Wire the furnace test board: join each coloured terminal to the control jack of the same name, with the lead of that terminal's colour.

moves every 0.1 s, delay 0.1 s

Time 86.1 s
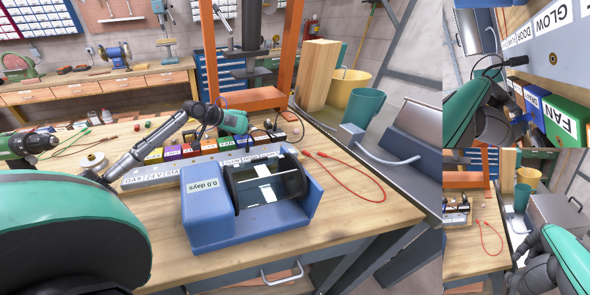C537 R609529277455588517535500594010t515529624i515565625m506544574r490540566l479539560e611520168 L513586390526562574408493539001t518466624i516443626m507456563r490457556l478458551e420573312 E538531

L498510501t502479492i504522490
L498511502t503476490i505525488r500500499
Lt504474489i506527487m500499499
hold
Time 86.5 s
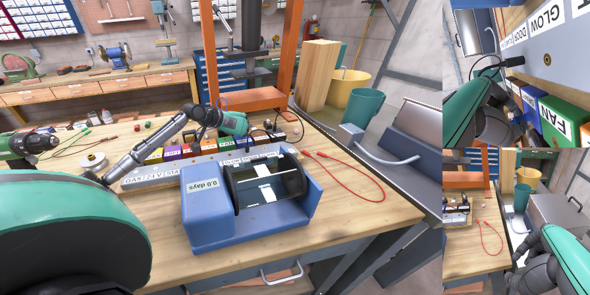C536 R609529277455587517535500594010t515529624i515565625m506544574r490540566l479539560e611520169 L513587390527561574408493539000t517465623i516443626m507455563r490457556l478458551e420574312 E538531

L499505501
L500501500
L501498500
L501496500500500501500
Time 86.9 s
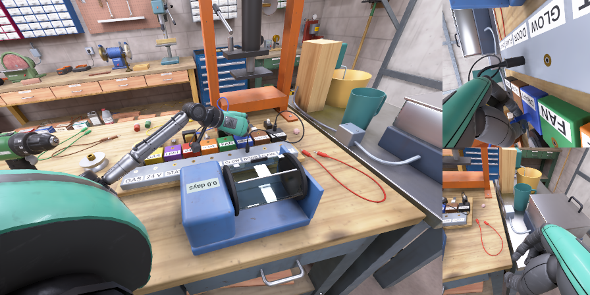C537 R609529277455588517535500594010t515529624i515565625m506544574r490540566l479539560e611520168 L513587390526562574408493539000t518465624i516444625m507455562r490457556l478458551e420573312 E538531

Lt502478491i505524489
Lt500486495i503516494l500499499
L500497499t500484494i503518493
Lt500481493i504521491
Lt500484494i503517493
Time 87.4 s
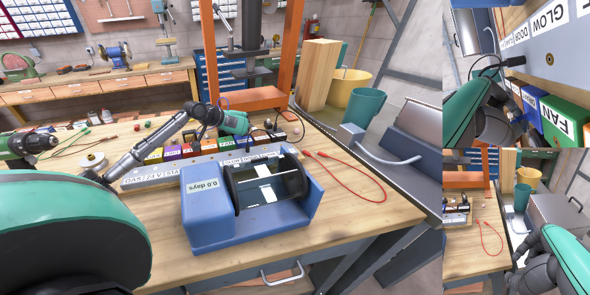C537 R609529277455588517535500594010t515529624i515565625m506544574r490540566l479539560e611520168 L514586390526562574408492539001t519465624i516443626m507455562r490457556l478458550e420573312 E538531

L500498499t500495498i501506498
L500499499t500501500i500499500
Lt500501500i500498500
L499498499t500501500i500498500
L498492495t500502500i500498500
L496484491t499505500i499493500m500500502r500501502l500501501
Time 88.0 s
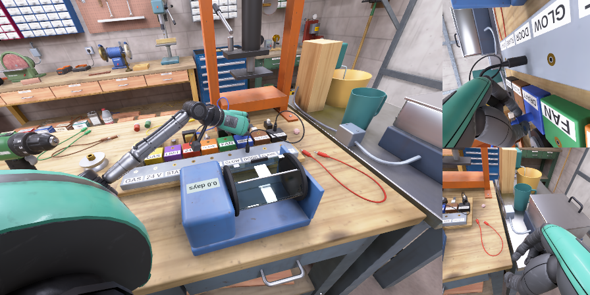C537 R609529277455588517535500594010t515529624i515565625m506544574r490540566l479539560e611520168 L513585390526562574408492539005t519468624i516441626m507455562r490457556l478458550e420573312 E538531

L494478490t497504500i499494500m500503504l500501503
L491474491499500500500t497502500m500501504r500502506l501502506
L482471497497499501500m499501507r500501504l501501503
L471470504494498501500t498500500m499500505l501502505
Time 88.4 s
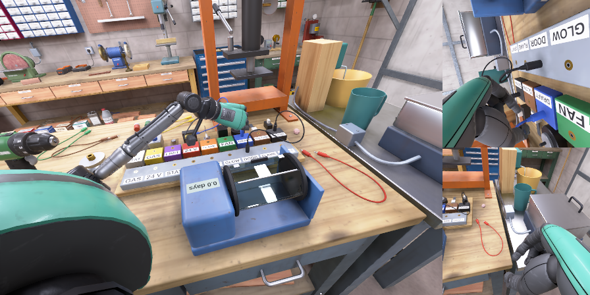C537 R609529277455588517535500594010t515529624i515565625m506544574r490540566l479539560e611520168 L510575386526563574408493538011t517471624i515435626m507456567r490459560l478460555e415567312 E538531

L462474510493498501500m500500503r500500502
L457480514493498502500m500500502
L454483515493498502500m500500502r500500502l500500502
L453485516492497502500m500500502r500500502
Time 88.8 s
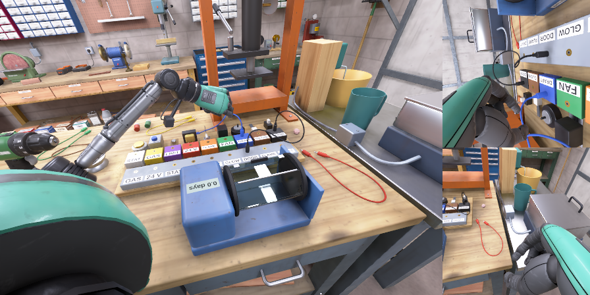C537 R609529277455588517535500594010t515529624i515565625m506544574r490540566l479539560e611520168 L493565390522570568407495536011t515472624i515434626m506457571r490459563l479461558e411561312 E538531

L453486516492497502500m500500502r500500502
L453486516493497502500r500500502
L453487516493498502500
L453487516493498502500r500501501
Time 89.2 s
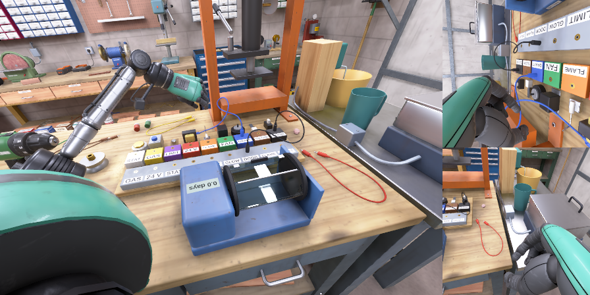C537 R609529277455587517535500594010t515529624i515565625m506544574r490540566l479539560e611520168 L472559397519578560406497533011t515472624i515434626m507457574r490459565l478461560e409555313 E538531

L453487516493497501500
L453487515493497501500
L456488514493498502500e508481510
L459489514494498502500e515487513
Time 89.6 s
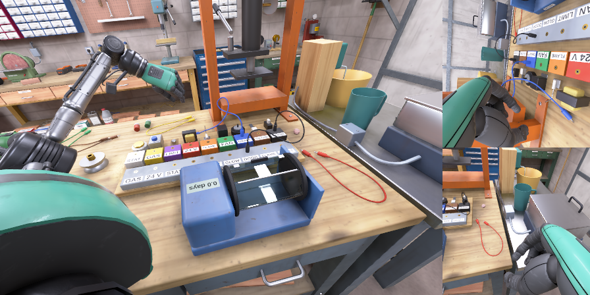C537 R609529277455588517535500594010t515529624i515565625m506544574r490540566l479539560e611520168 L452554403516584552405499531011t515472624i515435626m507457574r490460566l478461560e410545316 E538531

L468492512495498501500e518491514
L476493509497498501500
L486496505498499501500
hold
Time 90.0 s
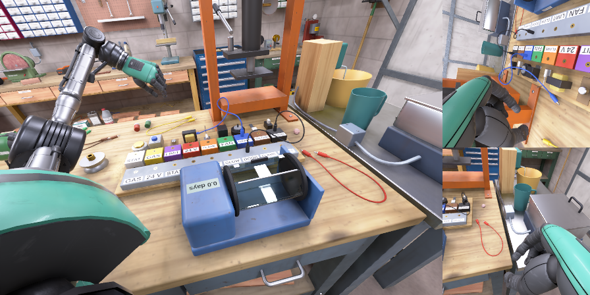C537 R609529277455588517535500594010t515529624i515565625m506544574r490540566l479539560e611520168 L439551407515587546404501529011t515472624i515435626m507457574r490460566l478461560e416542321 E538531

hold
hold
hold
L505501500498496501500
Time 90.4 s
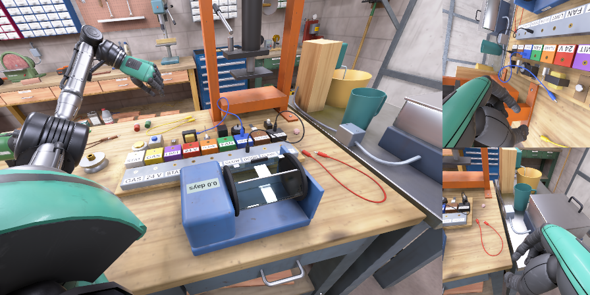C537 R609529277455588517535500594010t515529624i515565625m506544574r490540566l479539560e611520168 L439551407514588546404500529011t515472624i515435626m507457574r490460566l478461560e416542321 E538531

L510503500496492501500
L514505500494488501500
L517506499493485501500
L519507499492484500500
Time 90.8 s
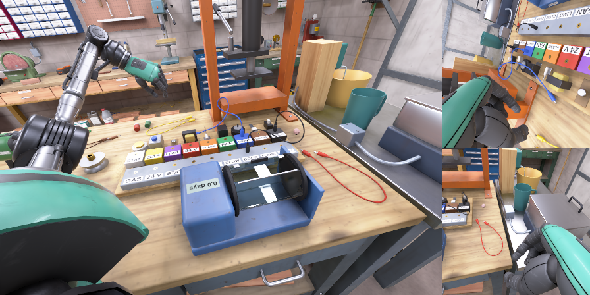C537 R609529277455588517535500594010t515529624i515565625m506544574r490540566l479539560e611520168 L443553407507591541401500515011t515472624i515435626m507457574r490460566l478461560e415543320 E538531

L520507500491484499500
L520508500491483499500
L520508500492483499500
L519507500492483498500
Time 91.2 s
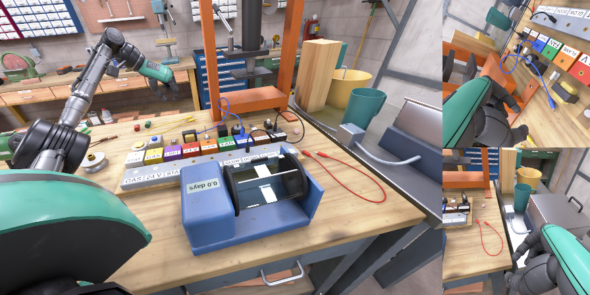C537 R609529277455588517535500594010t515529624i515565625m506544574r490540566l479539560e611520168 L451557406498596529401501490011t515472624i515435626m507457574r490460566l478461560e415546319 E538531

L518507500492483498500
L518508500492484497500
L518508500492484496500
L518508500492483496500
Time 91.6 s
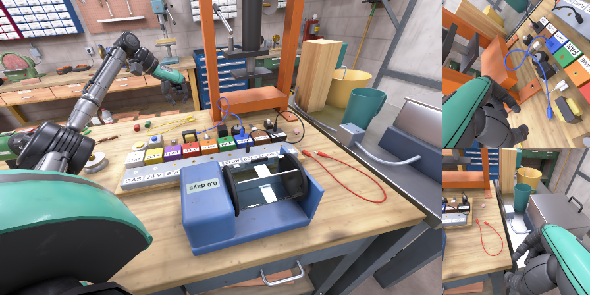C537 R609529277455588517535500594010t515529624i515565625m506544574r490540566l479539560e611520168 L459560406496599517406502466011t515472624i515435626m507457574r490460566l478461560e417548320 E538531

L518508500492483496500
L517508500493483495500
L517508500493483495500
L516509500494483494500
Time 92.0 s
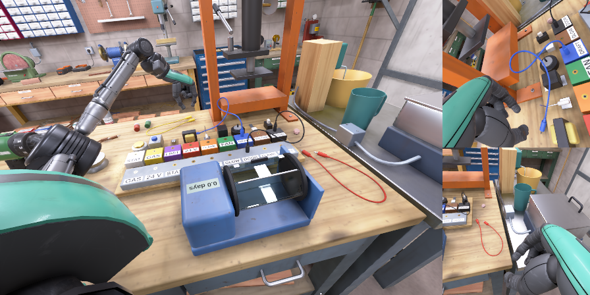C537 R609529277455588517535500594010t515529624i515565625m506544574r490540566l479539560e611520168 L467564405499600505418502443011t515472624i515435626m507457574r490460566l478461560e418550321 E538531

L516510500494483494500
L515510500494484494500
L515511499495484493500
L514512499495483493500e494503495
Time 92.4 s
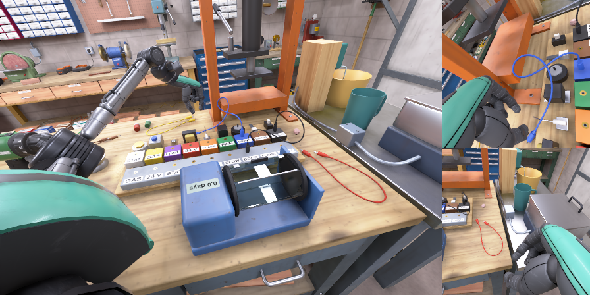C537 R609529277455588517535500594010t515529624i515565625m506544574r490540566l479539560e611520168 L474568405508600496435503424011t515472624i515435626m507457574r490460566l478461560e418552320 E538531

L512513499495483493500
L511514499496484492500
L509515499497485492500
L507512499498488494500
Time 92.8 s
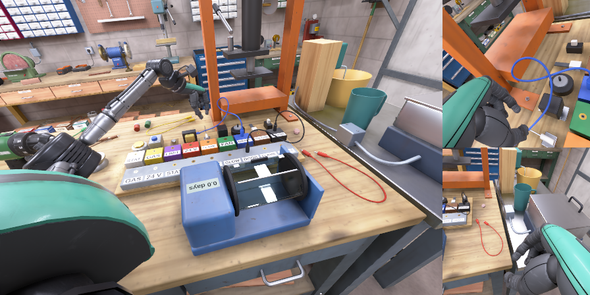C537 R609529277455588517535500594010t515529624i515565625m506544574r490540566l479539560e611520168 L480574405521598494456503410011t515472624i515435626m507457574r490460566l478461560e415554318 E538531

L505508499498491496500
L502504500
L501501500500499499500
hold
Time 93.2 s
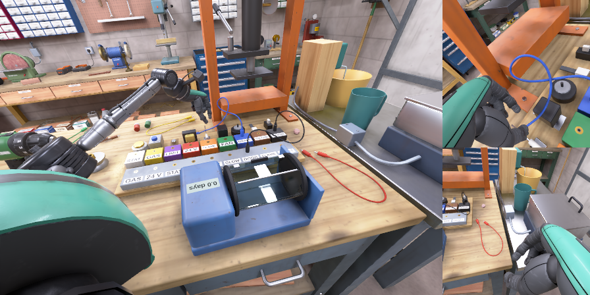C537 R609529277455588517535500594010t515529624i515565625m506544574r490540566l479539560e611520168 L481577405526596494466503406011t515472624i515435626m507457574r490460566l478461560e414554317 E538531

hold
L502508499t500498500i500505499
L504516499t500496500
L505519499
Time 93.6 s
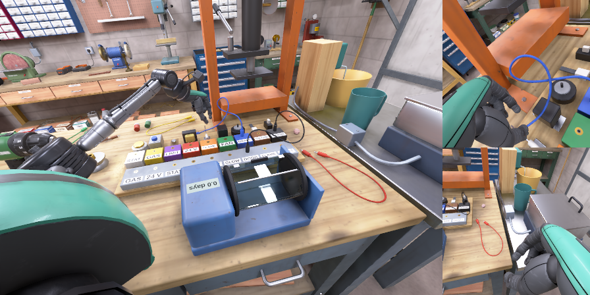C537 R609529277455588517535500594010t515529624i515565625m506544574r490540566l479539560e611520168 L482580404526596494466504406008t515471624i515437625m507457574r490460566l478461560e414555317 E538531

L505516499t500499500i500501500
L505514499t500496499i501505499m500500499r500500499l501500499
L503510499t500501500i500499500m500500501r500499500l501500500
L501505499t500497499i500503499m500499500r500500499l500500499
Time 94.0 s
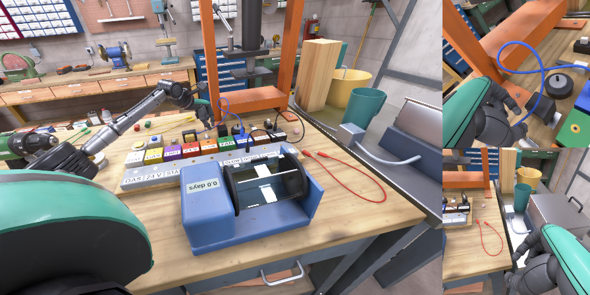C537 R609529277455588517535500594010t515529624i515565625m506544574r490540566l479539560e611520168 L484586404526596494466504406003t515467624i516441625m507457573r490460566l479461559e414557316 E538531

Lt500501501i500498501m500500501r500500501l500500501
Lt500499500i500501500r499500500l500500501
Lt501495499i501505499m500500498r500500498l500500498
Lt500497500i500503500m499500500r500500501l501500500
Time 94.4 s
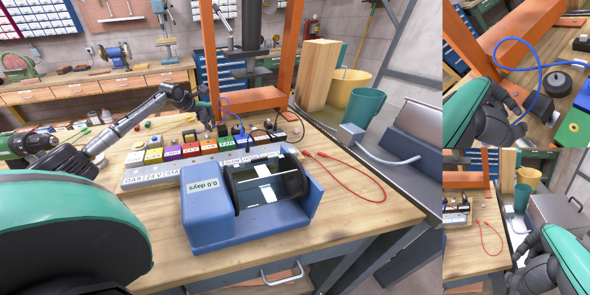C537 R609529277455588517535500594010t515529624i515565625m506544574r490540566l479539560e611520168 L484587404526596494466504406001t516465624i516442625m507457574r490460565l479461559e414557316 E538531

Lt500498501i500502501m500500501r500500501l500500501
Lt499499501i500501501l500500501
Lt499497500i500504500
Lt500495500i501505500
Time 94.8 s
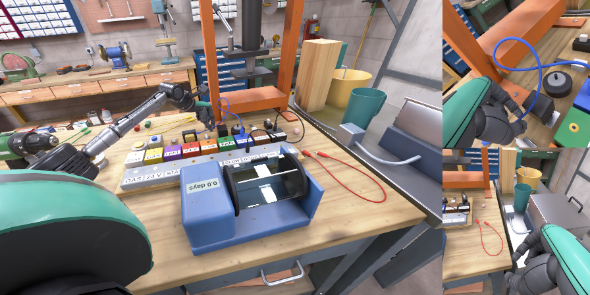C537 R609529277455588517535500594010t515529624i515565625m506544574r490540566l479539560e611520168 L484587404526596494466504406000t515463624i516445626m507457574r490460566l479461560e414557316 E538531

L500499500t500495500i501505500
L500493500t500494500i501506499
L500488500t500492499i501507498
L500485500t500492499
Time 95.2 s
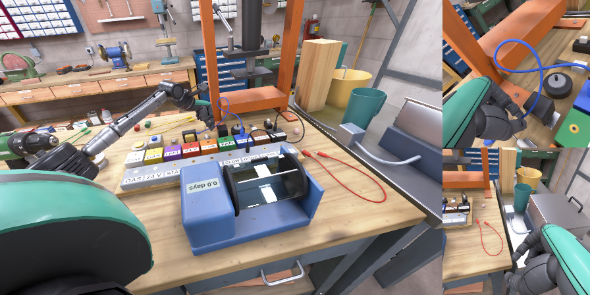C537 R609529277455588517535500594010t515529624i515565625m506544574r490540566l479539560e611520168 L484585404526596494466504406000t515461626i517447626m507457575r490460566l479461560e415557316 E538531

L500486499t500493498i501507498m500500499
L500492499t501489496i502512496m500500497r500500498l500500498
L500497500t501485494i502516494r500500497l501500497
Lm500500497r500500497
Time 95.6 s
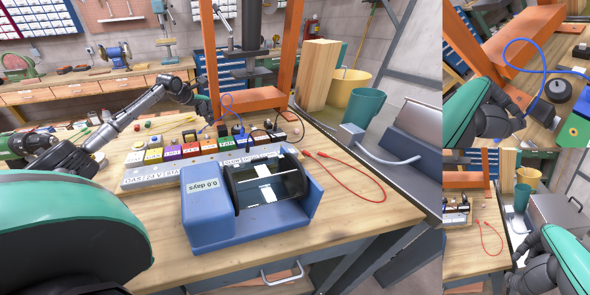C537 R609529277455588517535500594010t515529624i515565625m506544574r490540566l479539560e611520168 L484581404526596494466504406000t515460625i516448626m507457572r490460564l479461558e415556317 E538531

Lm500500497r500500497l501499497
Lm500500497r500500497
Lm500500497r500500497l500500498
L499499500t501486495l500500498
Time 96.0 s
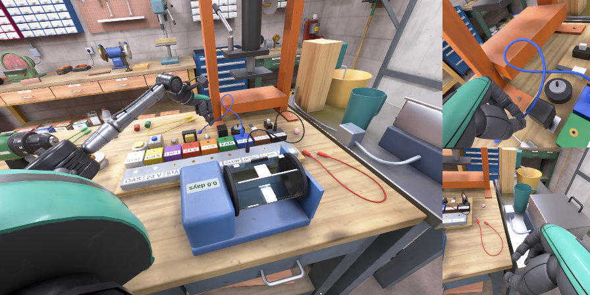C537 R609529277455588517535500594010t515529624i515565625m506544574r490540566l479539560e611520168 L484581404526596494466504406000t515460625i516448626m507457568r490460561l479460555e415556317 E538531

L495496501t501492497i502508497m499500500r500499500l501500500
L492492501t500503499i499496500m500500504r500500502l500500503
L494494501t500510499i498485501m500500506r500499505
Lt500512500i498487500m500500505
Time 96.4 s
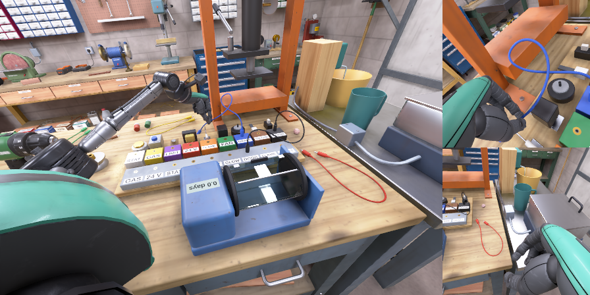C537 R609529277455588517535500594010t515529624i515565625m506544574r490540566l479539560e611520168 L482579404526596494466504406000t515464624i516443626m506457571r490460563l479460557e414555317 E538531

L500499500t500509500i499491499r500500503l500500502
Lt500503500i500498499
hold
Lr500500501l500500501
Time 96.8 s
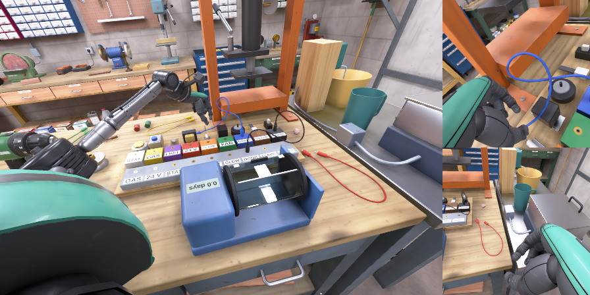C537 R609529277455588517535500594010t515529624i515565625m506544574r490540566l479539560e611520168 L482579404526596494466504406011t515471624i515435625m506457574r490460566l478460558e414555317 E538531

Lt500499500
L501505499t500495500i500504500l501501501
L503513499
L505516499t500499500i500501500
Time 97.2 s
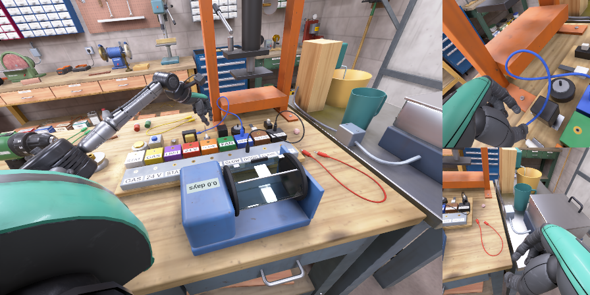C537 R609529277455588517535500594010t515529624i515565625m506544574r490540566l479539560e611520168 L483581404526596494466504406005t515468624i515438625m506457574r490460566l479461560e414556316 E538531

L505515499t500494499i501505499m500500499r500500498l500500499
L504513499t500499500i500501500m500500501r499500500l500499500
L503510499t500497499i500503499m500499500r500500499
L501506499t500502500i500499500m500500501r500500501l500500501
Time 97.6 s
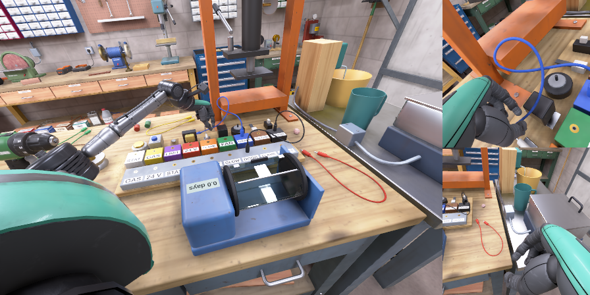C537 R609529277455588517535500594010t515529624i515565625m506544574r490540566l479539560e611520168 L484587404526596494466504406001t515465624i516441625m506456574r490460566l479461559e414558316 E538531

L500502500i500499501
hold
Lt500498500i500501500
Lt500496501i501506500
hold
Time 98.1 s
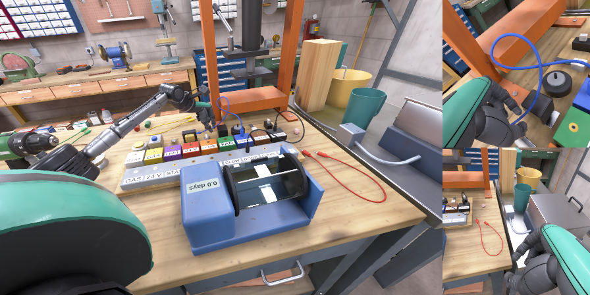C537 R609529277455588517535500594010t515529624i515565625m506544574r490540566l479539560e611520168 L485588404526596494466504406002t515465624i516440626m506457575r490460566l479461560e414558316 E538531

Lt500496500i500505500
Lt500494500i500506500
Li501506499
L500498500t500493500
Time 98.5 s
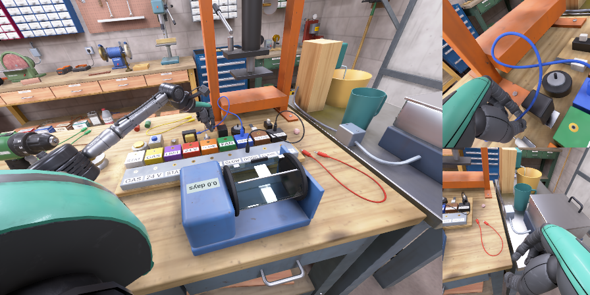C537 R609529277455588517535500594010t515529624i515565625m506544574r490540566l479539560e611520168 L485588404526596494466504406000t515461625i516446626m506457575r490460566l479461560e414558316 E538531

L500493500t500493499i501506498
L500488499t500495499i500503499
L500485499t501493497i501508498m500500499r500500499l500500499
L500486500t501488495i502513496m500500497r500500497l500500497
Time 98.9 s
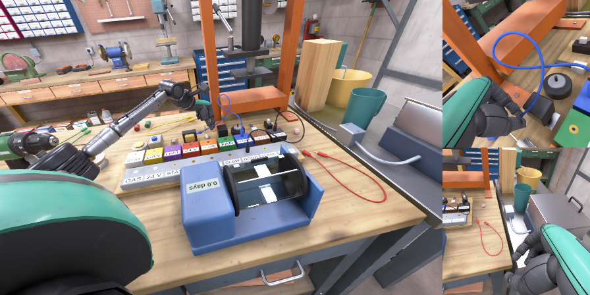C537 R609529277455588517535500594010t515529624i515565625m506544574r490540566l479539560e611520168 L485584404526596494466504406000t515459626i516445626m506457575r490460566l479461560e415557316 E538531

L500492500t501485494i502515494l501500497
Li502514495m500500497r500500497l501499497
Lm500500497r500500497l501499497
Lm500500497r500500497
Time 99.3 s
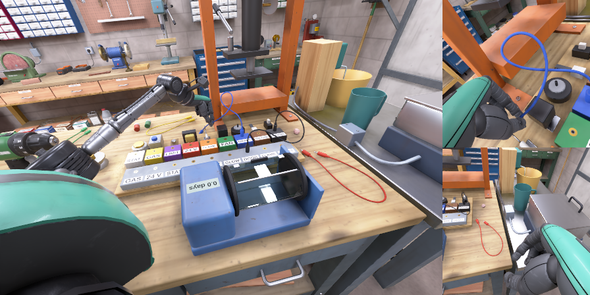C537 R609529277455588517535500594010t515529624i515565625m506544574r490540566l479539560e611520168 L485581404526596494466504406000t515460625i516447626m506457571r490460563l479460556e415556317 E538531

Lm500500497r500500497l500500498
Lm500500497r500500497l500500498
Lm500500497l500500498
L498498500t501486495i502512495
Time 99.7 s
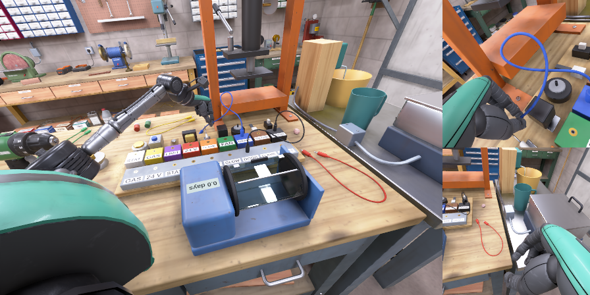C537 R609529277455588517535500594010t515529624i515565625m506544574r490540566l479539560e611520168 L485581404526596494466504406000t515460625i516447626m506456567r490460559l479460553e415556317 E538531

L494494501t501495497i501503498m500500502r500500502l500500502
L492492502t500506499i499492500m500500506r500500504l500501506
Lt500511500i498486501m500502505r499498506
Lt500512500i498487500m500501504r499499504
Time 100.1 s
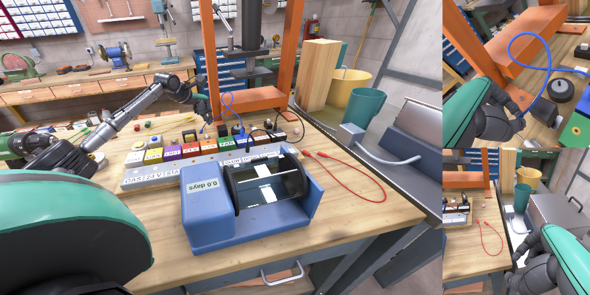C537 R609529277455588517535500594010t515529624i515565625m506544574r490540566l479539560e611520168 L482579404526596494466504406000t515462624i516444625m506457570r490460562l479461557e414555317 E538531

Lt500507500i499494499m500500502r500500503l500500502
Lt500502500i500499499m500499502
hold
Lm500499501r500500501
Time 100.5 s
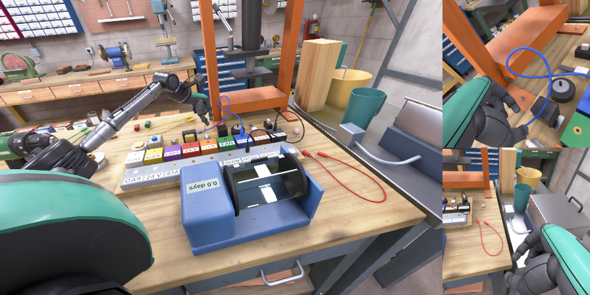C537 R609529277455588517535500594010t515529624i515565625m506544574r490540566l479539560e611520168 L482579404526596494466504406011t515472624i515435625m506457573r490460565l478461559e414555317 E538531

hold
hold
L502507499t500495500i500504500
L503515499
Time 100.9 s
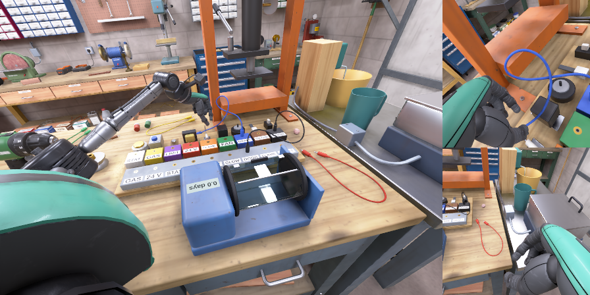C537 R609529277455588517535500594010t515529624i515565625m506544574r490540566l479539560e611520168 L482580404526596494466504406010t515471624i515435625m507456574r490460566l478461560e414556317 E538531

L504517499i500504500
L504515499t500497499
L503511499t501492498i501507498m500500498r500500498l501500498
L502509499t500499500i500501500m499500500r500500499l501500500
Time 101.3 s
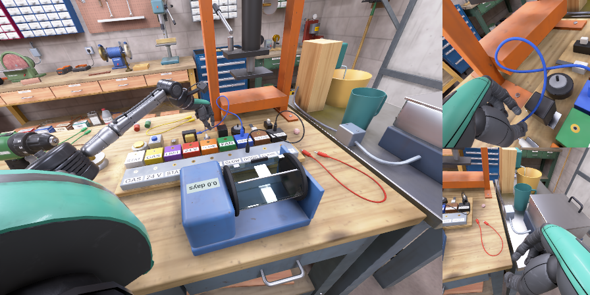C537 R609529277455588517535500594010t515529624i515565625m506544574r490540566l479539560e611520168 L484587404526596494466504406002t515465624i516439625m507456574r490460566l478461560e414558316 E538531

Lt500497499i500503499m500500499r500500499l500500499
Lt499504501i499497501m500500501r500500501l500500501
L500500500m500500501
Lt500498501i500501501
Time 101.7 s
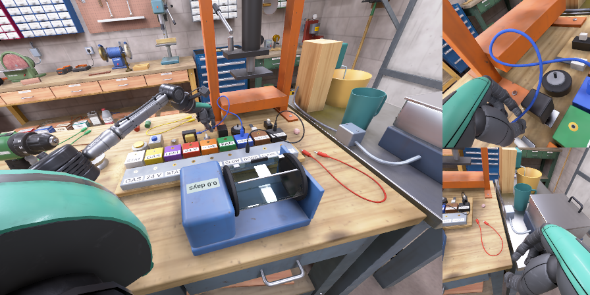C537 R609529277455588517535500594010t515529624i515565625m506544574r490540566l479539560e611520168 L484588404526596494466504406000t515464624i516441625m506456573r490460565l479461559e414558316 E538531

Li500504500
Lt500495500i501505500
Lt500495500i501505500
Lt500495500i501504500
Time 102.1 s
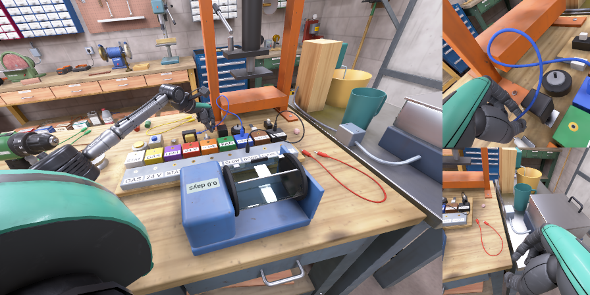C537 R609529277455588517535500594010t515529624i515565625m506544574r490540566l479539560e611520168 L485588404526596494466504406000t515461624i516444625m506456574r490460566l479461560e414558316 E538531

Lt500495500i501505500
L500496500t500495500i501505499
L500490500t500494499i501506498
L500486499i501507498
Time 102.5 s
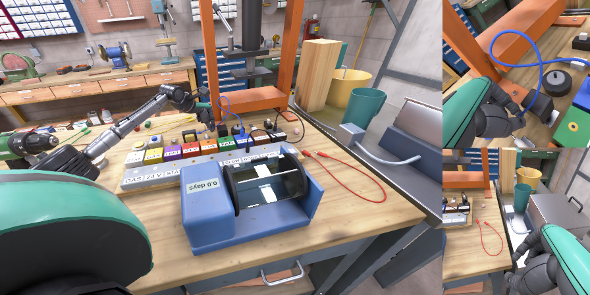C537 R609529277455588517535500594010t515529624i515565625m506544574r490540566l479539560e611520168 L485588404526596494466504406000t515458625i517446626m506456574r490460566l479461560e415558316 E538531

L500485499t500493498i500508498
L500488500t500488496i501513496m500500497r500500498l500500498
Lt501484494i502516494r500500497l501500497
Lt501483494m500500497r500500497
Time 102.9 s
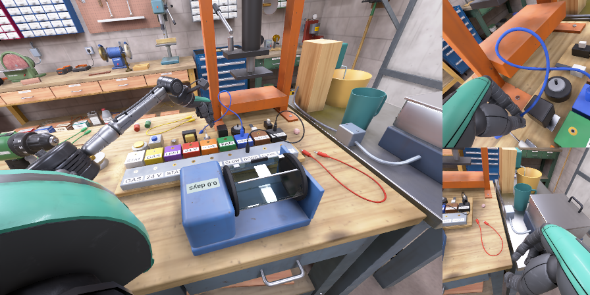C537 R609529277455588517535500594010t515529624i515565625m506544574r490540566l479539560e611520168 L485582404526596494466504406000t515459626i516447626m506456572r490460565l479461558e415557317 E538531

Lm500500497r500500497l501499497
Lm500500497r500500497
Lm500500497r500500497l500500498
Lm500500497r500500497l500500498
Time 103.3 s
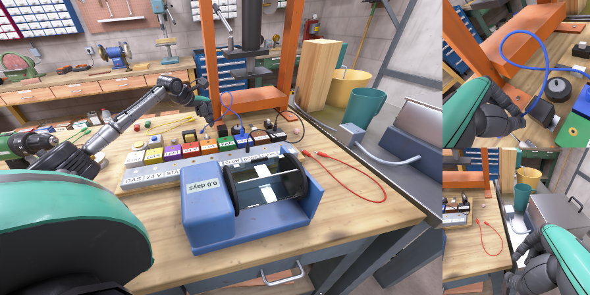C537 R609529277455588517535500594010t515529624i515565625m506544574r490540566l479539560e611520168 L485582404526596494466504406000t515459626i516448626m506456569r490460561l479460555e415557317 E538531

L497497500t501485495i502512495m500500499r500500499
L493493501t500496498i500502499m500500502r500500502l500500502
L492493501t500508499i499491500m500500506r499499505l500500503e496493500
L496496501t500511499i498484501m500500506l500501503e497495499
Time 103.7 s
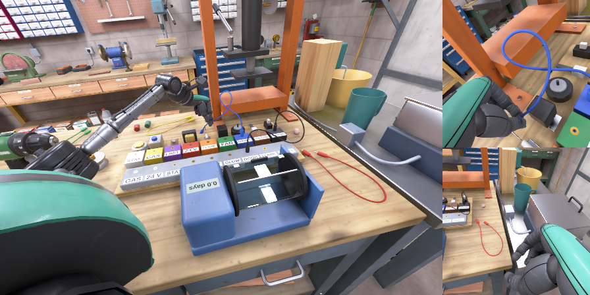C537 R609529277455588517535500594010t515529624i515565625m506544574r490540566l479539560e611520168 L483580404526596494466504406000t515460626i517449626m506456568r490460561l479460555e414555316 E538531

Lt500512498i498482500m500500505r500500504l500500502
Lt500506499i499493499m500500502r500500502l500500502
Lt500502500i500500499r500500502
Lr500500501l500500502
